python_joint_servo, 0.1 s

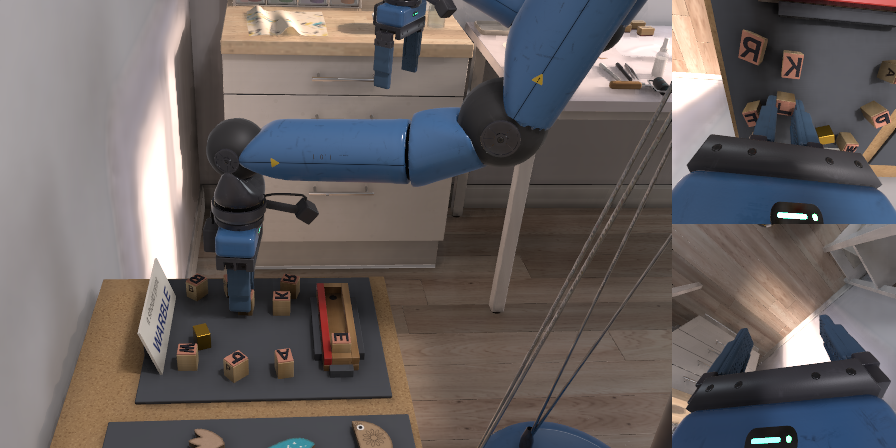R joints -9 16 97 0 -113 9, 514 -143 201, 0 0 -100, 0 100 0, 94. L joints 18 13 69 0 -82 12, 485 345 25, 0 0 -100, -49 87 0, 23. Torso joints 817. Base. Camera -35 998 651, 43 -74 -52, -85 -52 4
right.servo_j([-0.165, 0.272, 1.695, 0.000, -1.968, 0.165])
right.gripper.move(0.094)
left.servo_j([0.307, 0.223, 1.210, -0.004, -1.435, 0.204])
left.gripper.move(0.023)
torso.move(0.817)
base.move(0.000, 0.000, 0.000)

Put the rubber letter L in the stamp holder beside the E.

left.servo_j([0.307, 0.218, 1.239, -0.004, -1.459, 0.204])
left.gripper.move(0.000)
